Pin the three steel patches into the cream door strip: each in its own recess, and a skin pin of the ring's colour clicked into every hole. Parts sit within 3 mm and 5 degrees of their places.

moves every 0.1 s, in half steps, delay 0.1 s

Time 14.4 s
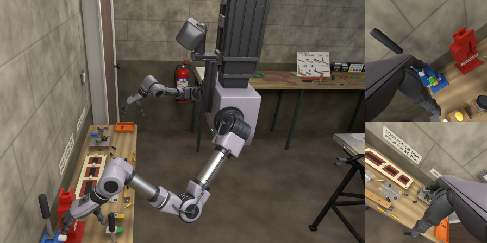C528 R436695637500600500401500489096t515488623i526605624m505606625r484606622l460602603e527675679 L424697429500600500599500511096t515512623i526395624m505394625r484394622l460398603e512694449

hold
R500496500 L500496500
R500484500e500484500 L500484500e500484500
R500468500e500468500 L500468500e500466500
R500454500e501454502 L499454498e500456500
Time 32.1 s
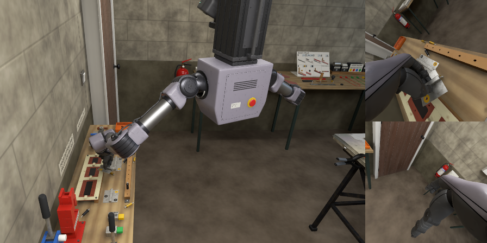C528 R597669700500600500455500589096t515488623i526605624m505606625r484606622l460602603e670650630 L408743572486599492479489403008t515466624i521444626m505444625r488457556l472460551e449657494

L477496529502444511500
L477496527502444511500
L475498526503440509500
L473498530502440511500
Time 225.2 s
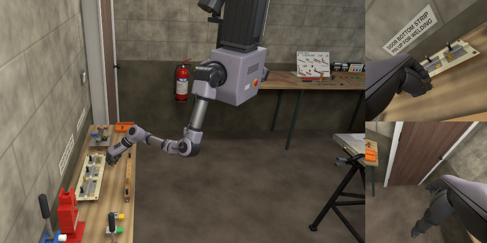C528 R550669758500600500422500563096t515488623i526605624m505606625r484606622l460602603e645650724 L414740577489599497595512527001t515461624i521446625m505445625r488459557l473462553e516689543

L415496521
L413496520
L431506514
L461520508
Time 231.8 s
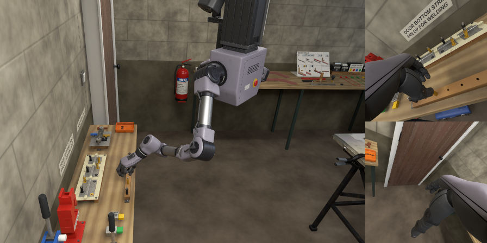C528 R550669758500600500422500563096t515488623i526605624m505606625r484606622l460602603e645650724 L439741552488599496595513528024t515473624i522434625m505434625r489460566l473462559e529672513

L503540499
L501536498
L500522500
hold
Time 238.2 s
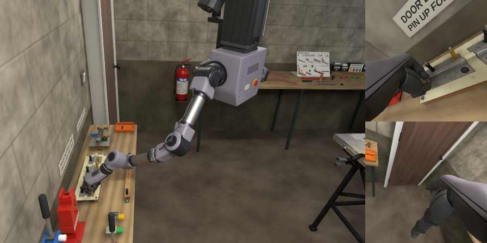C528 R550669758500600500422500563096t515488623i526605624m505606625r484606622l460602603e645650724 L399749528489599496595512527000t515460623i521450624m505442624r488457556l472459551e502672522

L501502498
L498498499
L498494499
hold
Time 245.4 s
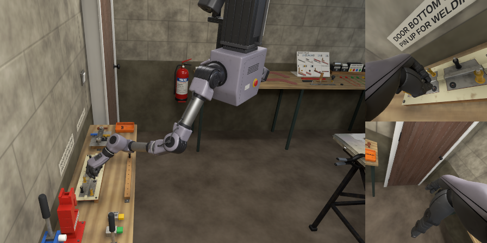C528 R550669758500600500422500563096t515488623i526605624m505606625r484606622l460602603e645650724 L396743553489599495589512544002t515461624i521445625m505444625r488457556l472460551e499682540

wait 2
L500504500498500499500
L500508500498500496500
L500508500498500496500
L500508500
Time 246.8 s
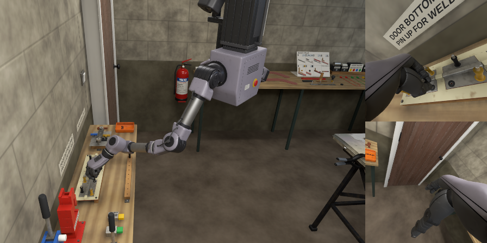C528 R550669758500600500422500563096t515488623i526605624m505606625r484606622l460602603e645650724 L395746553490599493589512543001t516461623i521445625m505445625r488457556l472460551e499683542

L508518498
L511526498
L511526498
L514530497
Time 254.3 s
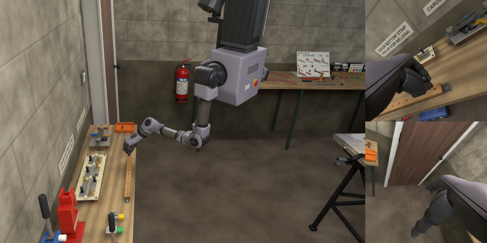C528 R550669758500600500422500563096t515488623i526605624m505606625r484606622l460602603e645650724 L432744610488599496595512528000t516459623i521441626m505451622r489460560l473462555e531696576

L443488434t503472486r500499497l500499498
L436496427
L439498429
L445498435r500499499l500499498
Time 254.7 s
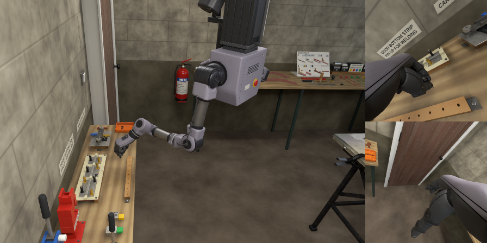C528 R550669758500600500422500563096t515488623i526605624m505606625r484606622l460602603e645650724 L421740597488599496595512528000t516459623i521441626m505451623r488459557l473461553e521695564

L446498436
L443498437
L441498433
L438498426
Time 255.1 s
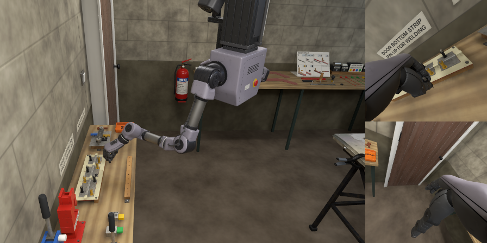C528 R550669758500600500422500563096t515488623i526605624m505606625r484606622l460602603e645650724 L408740583488599497595512528000t516459623i521441626m505451623r488458556l472461551e510690553

L438496426i498524489m500507497r500499499l500499500
L451504444
L472520470
L490526486
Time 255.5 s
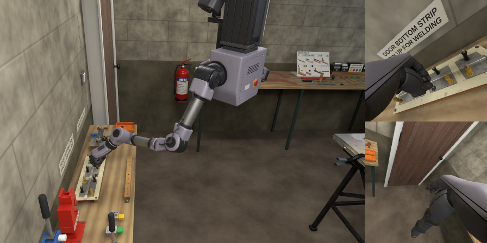C528 R550669758500600500422500563096t515488623i526605624m505606625r484606622l460602603e645650724 L397740569488599497595512528000t515459623i521441626m505451623r488457556l472460551e500685545

hold
L500502500
hold
hold
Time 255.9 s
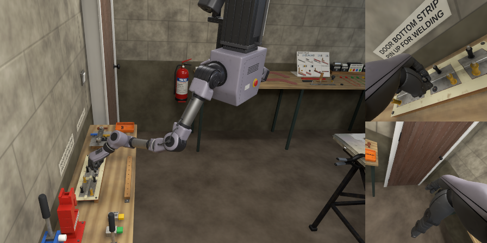C528 R550669758500600500422500563096t515488623i526605624m505606625r484606622l460602603e645650724 L394743566488599496595512528000t515459623i521441626m505451623r488457555l472460551e499684546

hold
L503502499503500502500
L507504497509502508500i498525488m500505497
L508506495510502511500
L505510496506500506500
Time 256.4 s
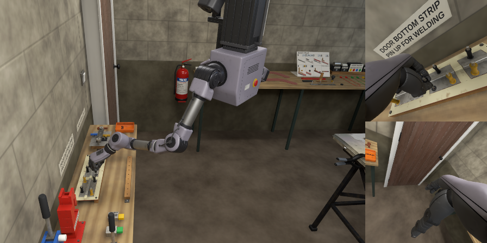C528 R550669758500600500422500563096t515488623i526605624m505606625r484606622l460602603e645650724 L395744566485599500595515528000t515459623i521441626m505451623r488457555l472460551e501685545

L500510500
L500510500
L501512498
L503514499
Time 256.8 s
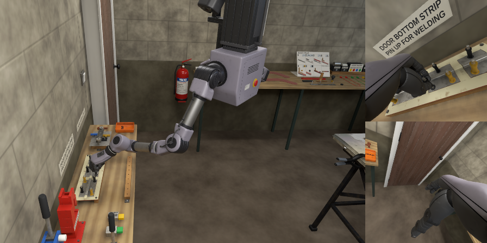C528 R550669758500600500422500563096t515488623i526605624m505606625r484606622l460602603e645650724 L395746566483598502595516528000t515459623i521441626m505451623r488457555l472460551e502685544

L503514499
hold
Lm500504498
hold
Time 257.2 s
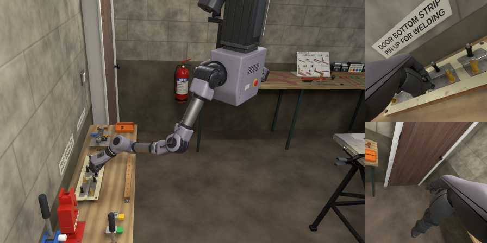C528 R550669758500600500422500563096t515488623i526605624m505606625r484606622l460602603e645650724 L395747566482598502595516528000t515459623i521441626m505451623r488457555l472460551e502685545

hold
L504512501
L507518500
L510524499
L511528498
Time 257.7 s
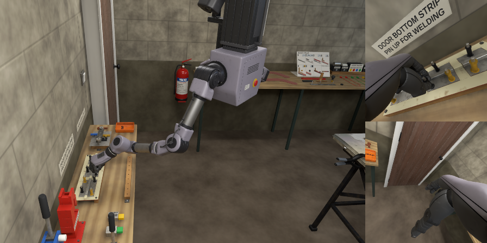C528 R550669758500600500422500563096t515488623i526605624m505606625r484606622l460602603e645650724 L395747566482598502595517528000t515459623i521441626m505451623r488457555l472460551e502685545

L514532497t504472485i498520492m500511494
L512530496
L512528496
hold
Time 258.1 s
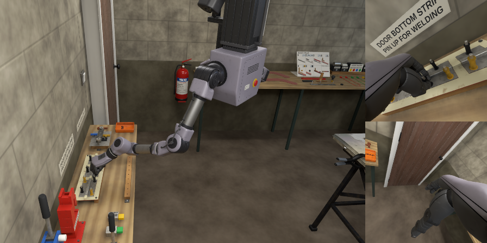C528 R550669758500600500422500563096t515488623i526605624m505606625r484606622l460602603e645650724 L396749566481598502595517528000t516456622i522439626m505453622r488457555l472460551e503686545

hold
L508518495499498497500
L505512496
L501508498
L498502499
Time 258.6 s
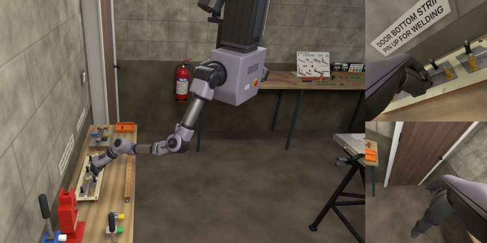C528 R550669758500600500422500563096t515488623i526605624m505606625r484606622l460602603e645650724 L396749566482598502594517528000t516456621i522439626m505453622r488457555l472460551e503686545

L497498498
L494494498
hold
L496494499
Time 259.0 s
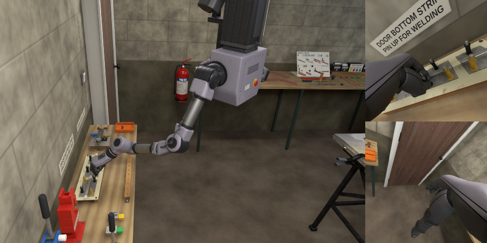C528 R551669758500600500422500563096t515488623i526605624m505606625r484606622l460602603e645650724 L396749566483598502595516528000t516457622i522439626m505453622r488457555l472460551e502686545

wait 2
L496496499t502486494i499511496m500504497
L496498499t500499500i500501500m500501500
Lt500501500i500499500m500499500
hold
Lt500500499i500499500m500498500
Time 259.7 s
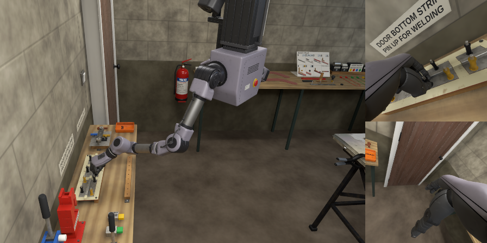C528 R550669758500600500422500563096t515488623i526605624m505606625r484606622l460602603e645650724 L396749566483598502595516528000t516459622i522438627m505453623r488457555l472460551e502685546

hold
L497496501t499504500i500496500m500493501r500500501
L497490501t499511501i501494498m500482502r500502505l500502504
L497478501t498514502i500496499m500479503r500501505l501503505
L499468502t499508502i500500499m500482502r500501505l501502506
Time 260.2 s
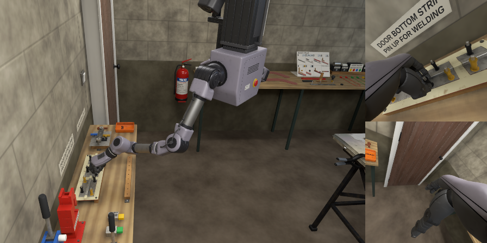C528 R550669758500600500422500563096t515488623i526605624m505606625r484606622l460602603e645650724 L395748566483598502594516529005t516462622i522435627m505449622r488457556l472460551e502685545

L500462500i500502500m500495501r500501505l500501504
L501458498i500502500m500503501r500501505l500500503
L501458498m500505500r500501504
L502462501i500501500
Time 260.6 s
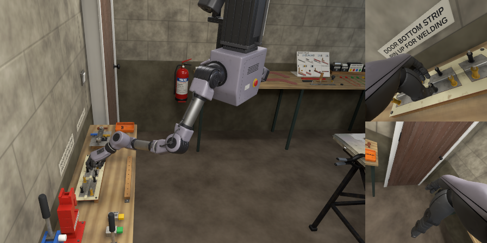C528 R550669758500600500422500563096t515488623i526605624m505606625r484606622l460602603e645650724 L395740566482598502594516528025t515472624i522434625m505431625r489459564l473463558e502683541

L500478500
hold
L500500500
hold
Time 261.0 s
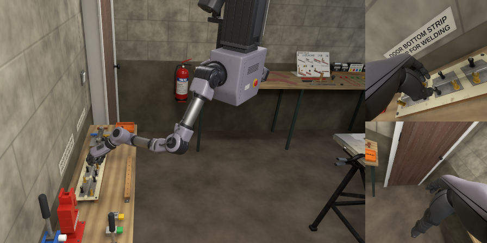C528 R550669758500600500422500563096t515488623i526605624m505606625r484606622l460602603e645650724 L395734566483598502595516528023t515472624i522435625m505434625r489460566l473462559e501682538

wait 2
L534496503t500504500i500496500m500497500
L568492506t500507500i501493500m500493500
L590490509t500510500i501490500m500490500
L598486511t500511500i501489500m500489500
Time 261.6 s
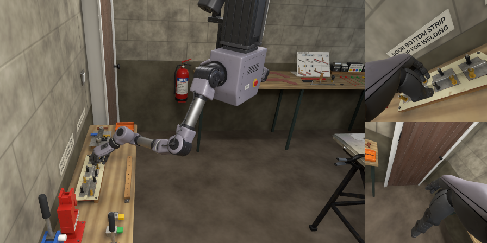C528 R550669758500600500422500563096t515488623i526605624m505606625r484606622l460602603e645650724 L402734567482598502594516528029t515475624i522431625m505431625r489460566l473462559e506682534

L593488511t500511500i501489500m500489500
L584490510t500511500i501489500m500489500
L592488510t501510500i501490500m500490500
L600488511
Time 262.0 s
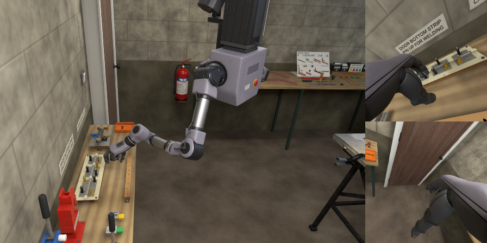C528 R550669758500600500422500563096t515488623i526605624m505606625r484606622l460602603e645650724 L422731569482598502594517528057t514489624i524417626m505417625r489460566l473462559e520681526

L589490510t500504500
L567492508
L536496504
hold
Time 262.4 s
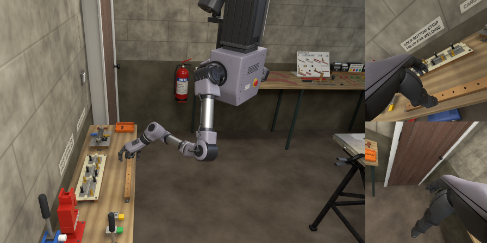C528 R550669758500600500422500563096t515488623i526605624m505606625r484606622l460602603e645650724 L441728571482598502594517529070t515496624i524411626m505411625r489460566l473462559e535681524

L500500500
hold
hold
hold
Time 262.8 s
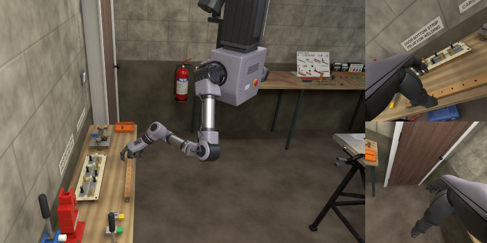C528 R550669758500600500422500563096t515488623i526605624m505606625r484606622l460602603e645650724 L442728571482598502594516528071t515496624i524411626m505411625r489460566l473462559e537681524

hold
hold
hold
hold
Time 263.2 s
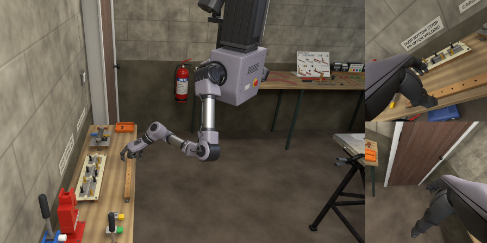C528 R550669758500600500422500563096t515488623i526605624m505606625r484606622l460602603e645650724 L442728571483598502595516528071t515496624i524411626m505411625r489460566l473462559e537681524

hold
hold
hold
hold
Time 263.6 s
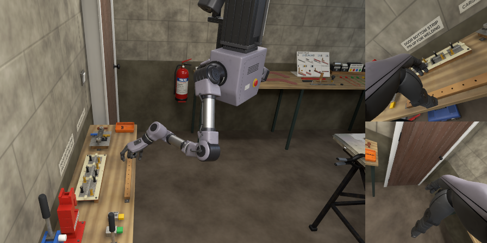C528 R550669758500600500422500563096t515488623i526605624m505606625r484606622l460602603e645650724 L442728571483598502595516528071t515496624i524411626m505411625r489460566l473462559e537681524

done
